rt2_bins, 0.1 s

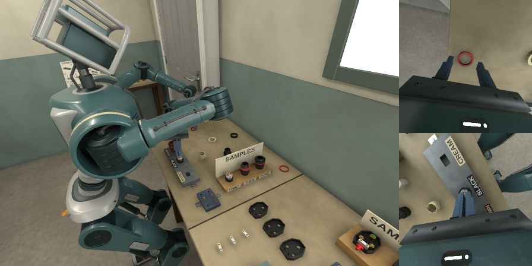R 277 3 67, -9 -24 -97, -94 34 0, 4. L 463 265 33, 0 0 -100, -5 -100 0, 54. Base. Camera 103 -684 598, 33 79 -53, 90 -43 -8

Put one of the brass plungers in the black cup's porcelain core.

0 128 128 128 128 128 128 254 128 128 128 128 128 128 129 128 128 128
